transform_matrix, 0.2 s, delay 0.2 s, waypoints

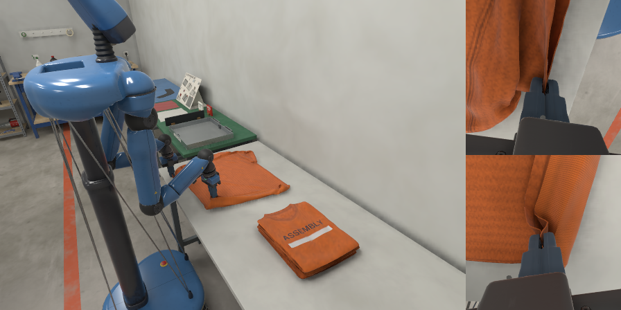R 361 -125 68, 10 1 -99, 24 -97 1, 3. L 252 240 32, 3 0 -100, -100 0 -3, 5. Base. Camera -70 -1230 902, 40 79 -46, 88 -47 -5
right matrix: 0.965 0.240 0.101 0.361 0.241 -0.971 0.011 -0.125 0.101 0.014 -0.995 0.068; gripper: 0.003
left matrix: 0.000 -0.999 0.032 0.252 -1.000 0.000 0.002 0.240 -0.002 -0.032 -0.999 0.032; gripper: 0.005
base: 0.000 0.000 0.000

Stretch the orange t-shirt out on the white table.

right matrix: 0.994 -0.042 0.101 0.354 -0.042 -0.999 -0.004 -0.146 0.101 0.000 -0.995 0.071; gripper: 0.006
left matrix: 0.000 -1.000 0.031 0.244 -1.000 0.000 0.002 0.240 -0.002 -0.031 -1.000 0.038; gripper: 0.007
